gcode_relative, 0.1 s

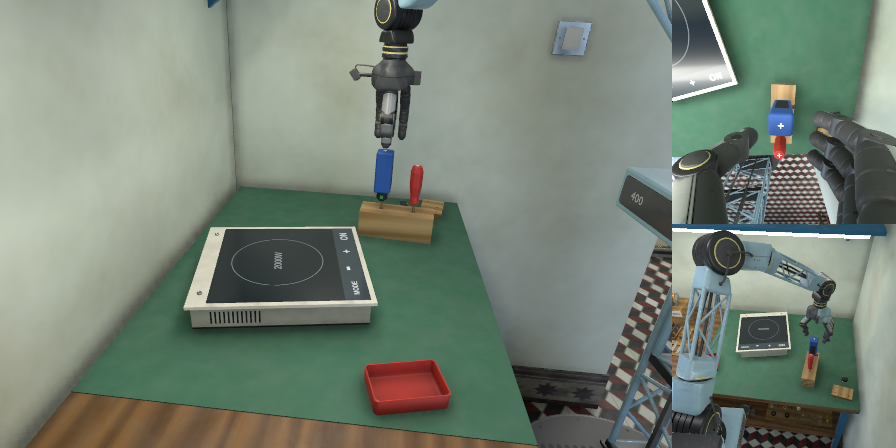R 604 -397 268, -1 2 -100, -18 -98 -2, 69, tips 0 -47 176, 30 46 178, 0 45 178, -30 46 178. Base. Camera 717 743 557, 1 -90 -43, -100 -2 4

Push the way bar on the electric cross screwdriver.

G91 G1 X0.0 Y0.0 Z0.0 A0.0 B0.0 C0.0 S69.9
M100 (base) 12.3 0.0 0.0
